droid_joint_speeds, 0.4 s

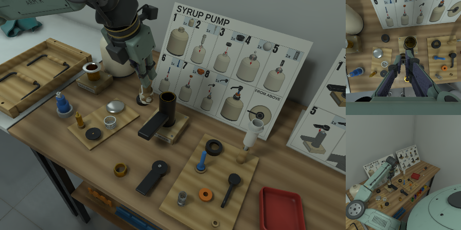R joints -42 106 65 107 -94 -101 110, 720 -103 225, 34 1 -94, 4 -100 0, 9. Torso joints 621. Camera 384 -428 589, 56 39 -73, 62 -78 5

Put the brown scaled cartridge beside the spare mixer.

[-0.51, -0.25, -0.15, 0.95, 0.08, 0.13, -0.19, 1.00, -0.002]
